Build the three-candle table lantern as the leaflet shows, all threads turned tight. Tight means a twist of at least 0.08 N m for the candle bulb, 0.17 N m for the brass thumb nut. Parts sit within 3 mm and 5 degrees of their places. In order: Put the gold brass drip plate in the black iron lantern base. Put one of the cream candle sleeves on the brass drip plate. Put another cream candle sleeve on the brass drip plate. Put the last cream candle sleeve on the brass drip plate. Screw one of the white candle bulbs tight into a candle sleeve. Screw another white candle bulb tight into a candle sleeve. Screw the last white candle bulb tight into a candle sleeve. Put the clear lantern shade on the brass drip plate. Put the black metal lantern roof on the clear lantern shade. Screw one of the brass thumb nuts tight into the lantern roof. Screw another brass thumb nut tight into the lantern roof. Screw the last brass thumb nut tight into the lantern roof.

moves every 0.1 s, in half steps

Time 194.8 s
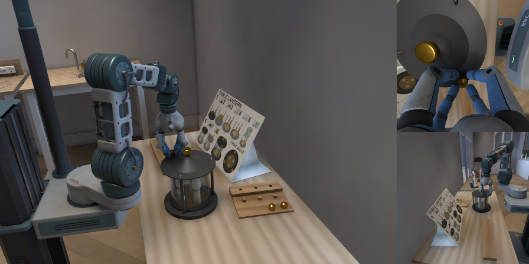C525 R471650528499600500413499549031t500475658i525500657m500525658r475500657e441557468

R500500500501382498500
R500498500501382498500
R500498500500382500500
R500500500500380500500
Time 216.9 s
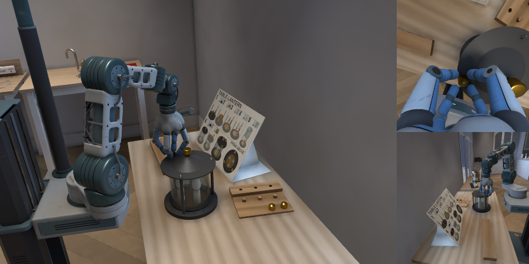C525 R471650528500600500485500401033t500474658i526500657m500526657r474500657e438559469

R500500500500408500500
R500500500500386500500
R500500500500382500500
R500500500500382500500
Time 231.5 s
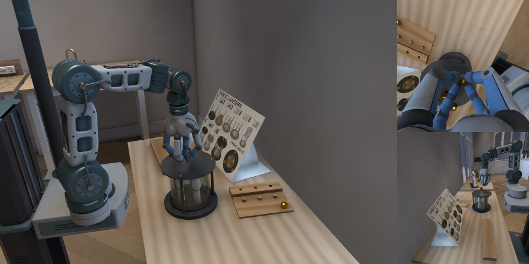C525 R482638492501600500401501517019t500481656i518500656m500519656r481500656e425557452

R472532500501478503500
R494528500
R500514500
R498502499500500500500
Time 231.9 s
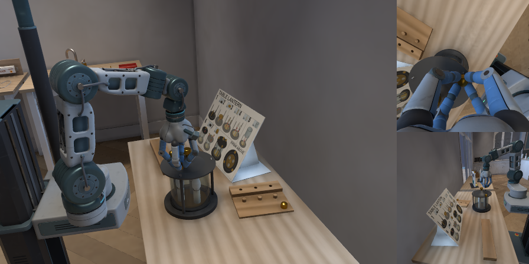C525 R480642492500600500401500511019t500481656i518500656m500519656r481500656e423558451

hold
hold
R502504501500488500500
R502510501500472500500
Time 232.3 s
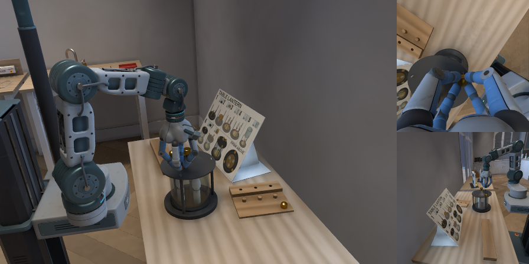C525 R480643492500600500400500505019t500481656i518500656m500519656r481500656e423558451

R503516499500454500500
R501520498500446500500
R501518498500456500500
R500514500500472500500
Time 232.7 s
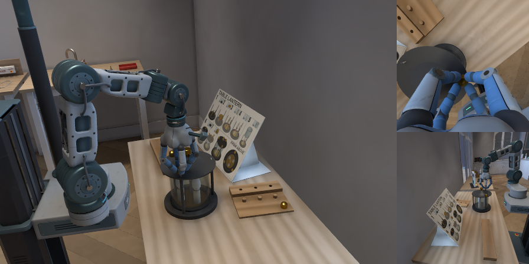C525 R480647492500600500404500472019t500481656i518500656m500519656r481500656e425558452

R500512500500486500500
R500512500
R500512500
R500512500
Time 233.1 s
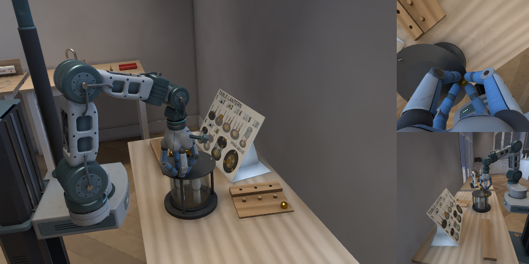C525 R480649492500600500405500468019t500482656i518500656m500519656r481500656e426558452

hold
hold
R500504500500548500500
R500504500500598500500
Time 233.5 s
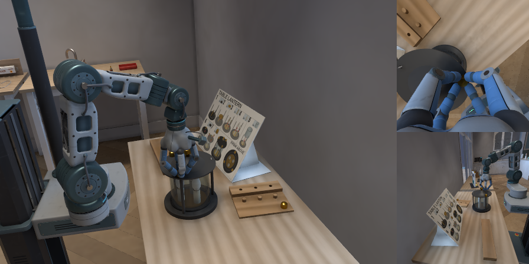C525 R480649492500600500400500491018t500482656i518500656m500519656r481500656e426558452

R500504500500618500500
R500504500500620500500m499486493r511500495e495504507
R500504500500622500500
R500504500500622500500
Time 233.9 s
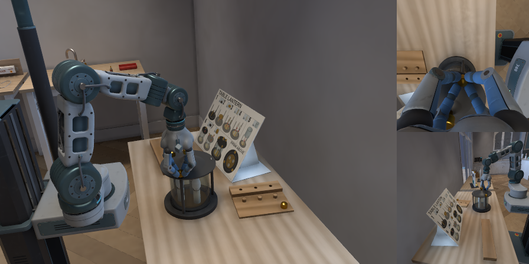C525 R480649492501600500429500570018t500482656i518500656m500519656r481500656e425558453

R500504500499622502500
R500504500500622500500
R500504500500620500500e493506506
R500504500502620501500
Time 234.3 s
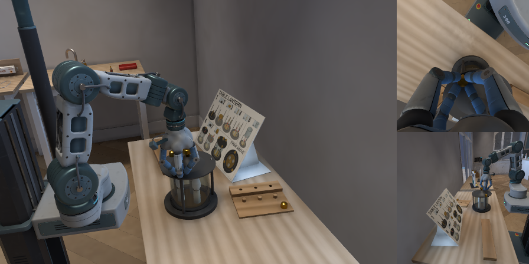C525 R480650492501600500508500600018t500482656i518500656m500519656r481500656e424559454

R500504500502622501500
R500504500500622500500
R499504502500622500500
R499504502502620501500
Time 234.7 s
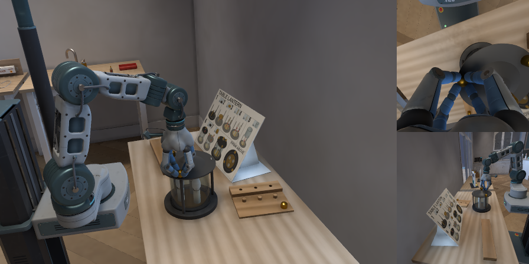C525 R480650492501600500582500558018t500482656i518500656m500519656r481500656e423559454

R500504500502620501500
R499504502500620500500
R499504502499622502500
R500504500502622501500
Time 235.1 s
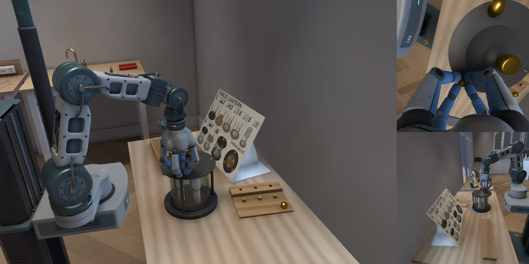C525 R480650492500600500597500474018t500482656i518500656m500519656r481500656e423560455

R500504500502620501500e505498498
R500504500500620500500
R502504501500620500500
R500504500500622500500
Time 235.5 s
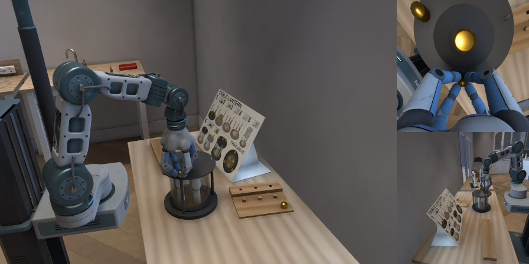C525 R480650492500600500543500410018t500482656i518500656m500519656r481500656e424559455

R500504500500622500500
R500504500500620500500
R500504500500620500500
R500504500500614500500
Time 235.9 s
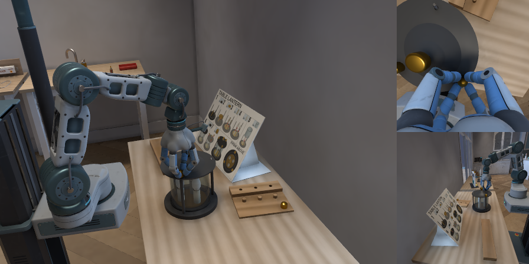C525 R480650492500600500459500409018t500482656i518500656m500519656r481500656e423560455

R500504500500574500500
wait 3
Rt500504499i494500498m499493497r506500498
Rt500499500i499500500m500499500r499500500
Rt500498500i502500500m500502500r498500500
Rt500497500i503500500m500503500r497500500
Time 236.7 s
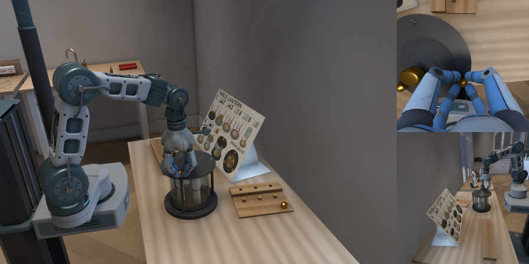C525 R480650492500600500440500420022t500480656i519500656m500521657r479500656e423560455

hold
hold
hold
Rr501500500
R500500500500474500500t500499500i502500500m500501500r499500500
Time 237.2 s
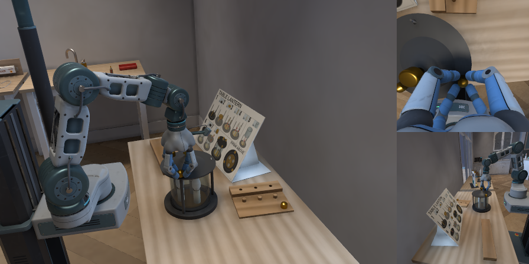C525 R480650492500600500440500420025t500478657i521500656m500522657r477500656e423560456

R500500500500428500500t500498501i503500501m500502501r498500501
R500500500500396500500t500497501
R500500500500384500500i502500501m500502501r498500501
R498500499500382500500
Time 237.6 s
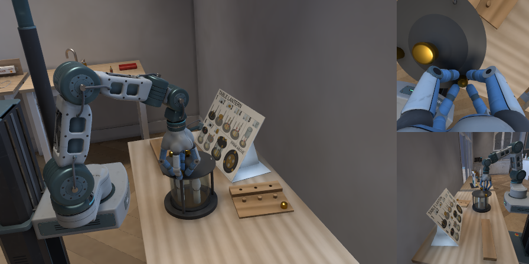C525 R480650492500600500502500400030t500476657i524500657m500524658r476500657e424559455

R500498500500382500500t500499500i501500500
R500498500500382500500i501500500m500501500
R500500500500380500500
R500500500500380500500
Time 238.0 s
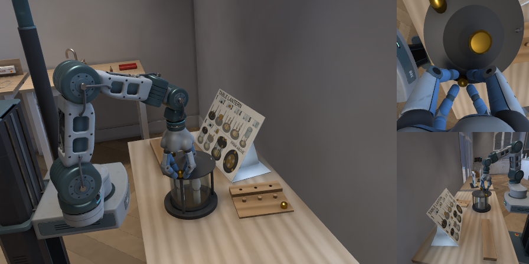C525 R480650492500600500578500437031t500475657i525500657m500525658r475500657e425558453

R500500500499382502500r499500500e501502503
R500500500499382502500
R497500501500382500500
R502500501501382498500
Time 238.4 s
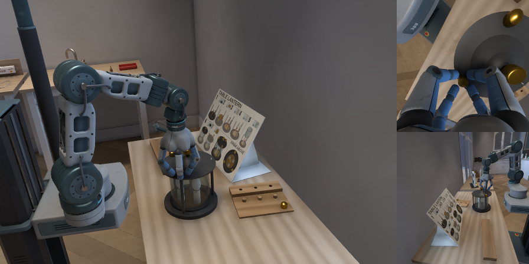C525 R480650492500600500598500518032t500475657i525500657m500525658r475500657e425558453

R502500501500382500500
R500498500498382499500
R500498500498382499500
R500498500500382500500
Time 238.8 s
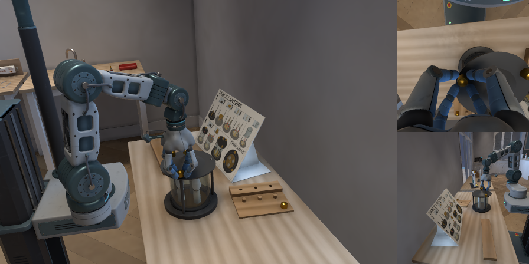C525 R480650492500600500550500587032t500475657i525500657m500525658r474500657e426557452

R498500499500380500500
R500500500500380500500
R500500500498382499500
R500500500498382499500
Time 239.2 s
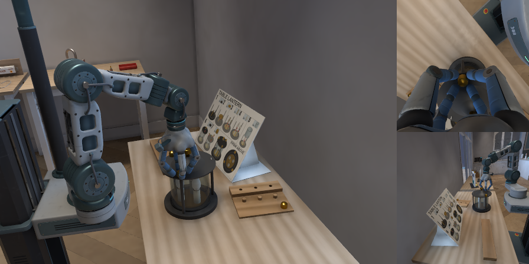C525 R480650492500600500466500594032t500475657i525500657m500525658r474500657e427557452

R500498500500382500500
R500500500500382500500
R500500500500382500500
R500500500500382500500
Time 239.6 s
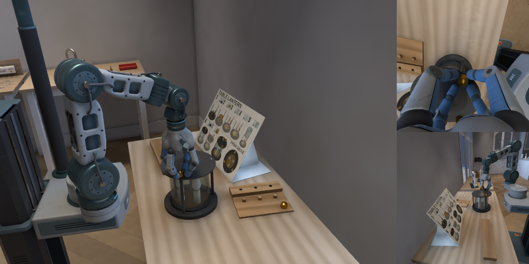C525 R480650492500600500406500535032t500475657i525500657m500525658r474500657e427557451

R500500500500382500500
R500498500500408500500
R499498502500452500500
R500500500
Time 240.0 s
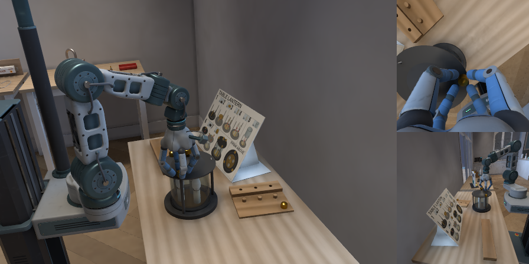C525 R480649492499600500404499472032t500475657i525500657m500525658r474500657e427557451

hold
hold
hold
Rt500505500i495500500m500494500r504500500
hold
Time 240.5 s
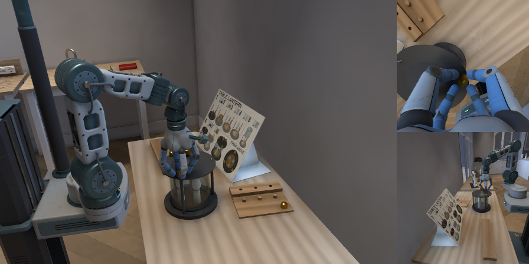C525 R480649492499600500404499471030t500475657i524500657m500525658r475500657e427557451

Rt500505500r504500500
Rt500505500i495500500m500494500r505500500
Rt500503500i495500500m500499499
Rt500500499i500500499r505500500
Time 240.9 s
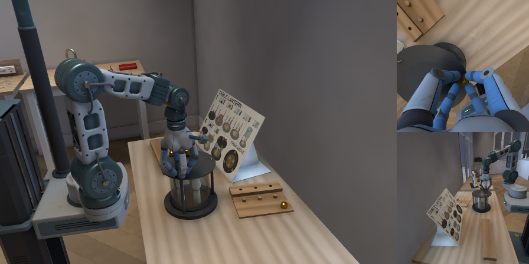C525 R480649492499600500404500471021t500480658i520500658m500520659r480500658e427557451

Rt500503499i497500499m500495498r502500499
Rt500506497i492500496m500489496r507500496
R500500500500508500500t500507498i490500496m500488496r508500496
R500500500500548500500t500507497
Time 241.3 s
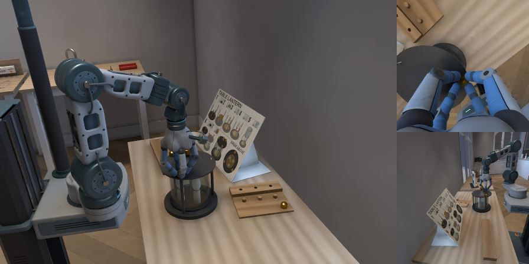C525 R480649492499600500403499478019t500481658i519500658m500519658r481500657e427557451

R500500500500592500500m500490496
R500500500500614500500i490500495m500489495r508500496
R500500500500618500500t500507497i489500495m500488495r509500496e493502506
R500502500498620499500t500508496i488500494m500487494r510500495
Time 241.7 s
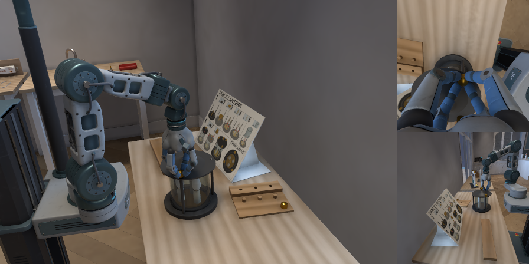C525 R480649492500600500417500556019t500481657i519500657m500519658r481500657e427557451

R500500500500620500500i487500494m500486493r511500495
R502502501500618500500t500509496i488500494
R500500500500618500500
R500500500500618500500t500508496
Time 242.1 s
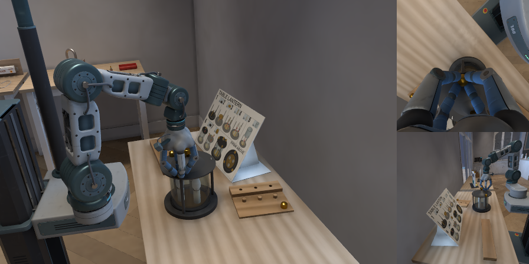C525 R480649492500600500489500599018t500481657i519500657m500519658r481500657e426557452

R500502500500620500500
R500500500500620500500
R500500500500618500500
R500502500500618500500e493506506
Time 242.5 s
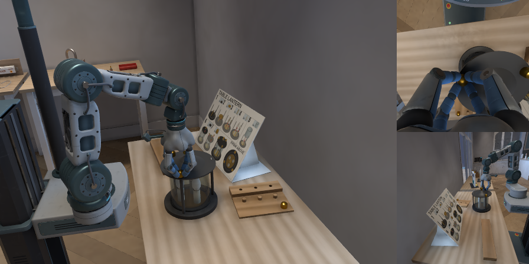C525 R480649492500600500569500573018t500481657i519500657m500518658r481500657e426557452

R500500500500620500500
R500500500500620500500
R500502500502618501500
R500502500500618500500
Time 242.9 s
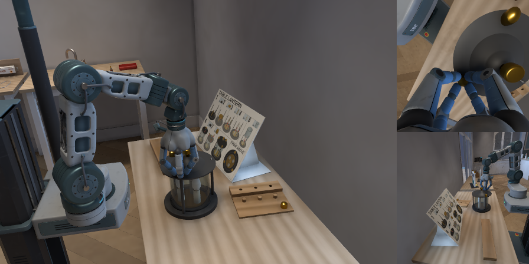C525 R480649492500600500600500494018t500481657i519500657m500519658r481500657e425558453

R500502500500618500500
R500502500500618500500
R500500500501618498500e492506505
R500502500500620500500
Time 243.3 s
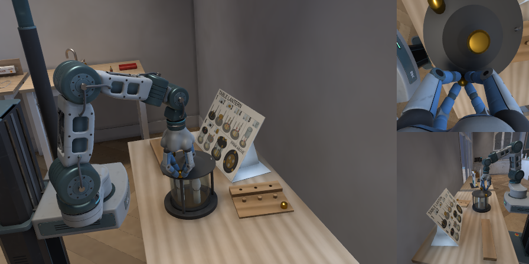C525 R480649492500600499560499420018t500481657i519500657m500519658r481500657e425559454

R500502500500620500500
R500502500500618500500
R500500500501618498500
R500502500501618498500
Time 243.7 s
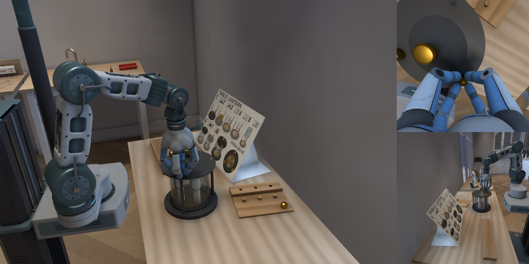C525 R480650492500600500478500403018t500481657i518500657m500519658r481500657e424559454

R500502500500610500500e493506508
R500500500502570501500
R499500502500528500500
hold
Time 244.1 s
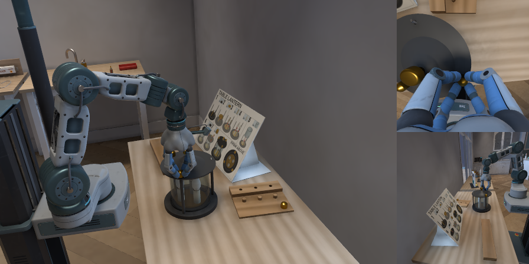C525 R480650492500600500439500421018t500481657i519500657m500519658r481500657e423560455

R500502500500500500500
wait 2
Rt500506498i491500496m500490495r509500496
Rt500502500i497500499m500497499r503500499
Rt500499500i501500500m500501500r499500500
Rt500497500i503500500m500503500r497500500
R500502500t500495500i505500500m500505500r495500500
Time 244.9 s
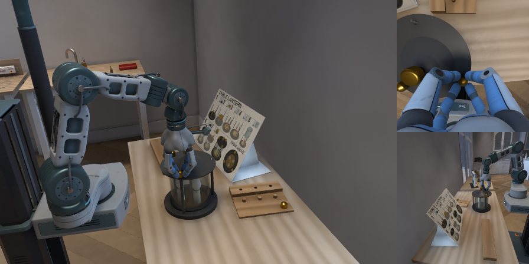C525 R480650492500600500439500420022t500480657i520500657m500520658r480500657e423560455

Rt500494500i506500500m500506500r494500500
Rt500496500m500505499r496500500
Ri502500500m500502499
R500500500500492500500
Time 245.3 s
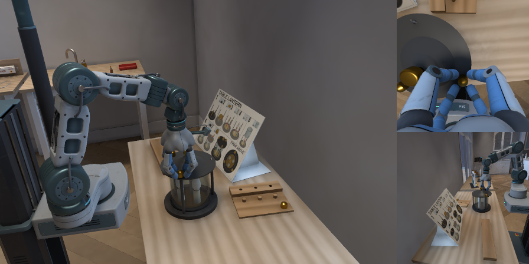C525 R480650492500600500439500420033t500474657i526500657m500526657r475500657e423560455

R500500500500452500500
R500500500500408500500
R500500500500386500500
R500500500500380500500
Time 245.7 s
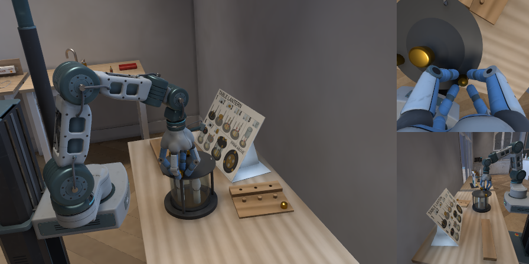C525 R480650492500600500491500400032t500474657i526500657m500526657r475500657e424559454

R500498500500380500500
R502498501500380500500
R500500500500382500500
R500500500500382500500e500500500
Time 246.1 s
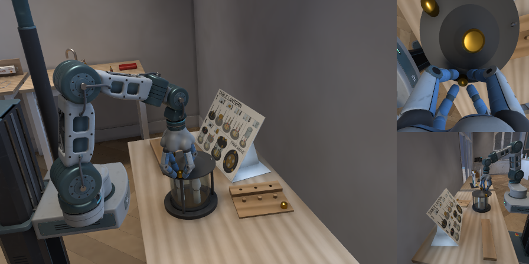C525 R480650492500600500570500429032t500474657i526500657m500526657r475500657e425558453

R500500500500380500500
R500500500500380500500
R502500501500382500500
R500500500498382499500
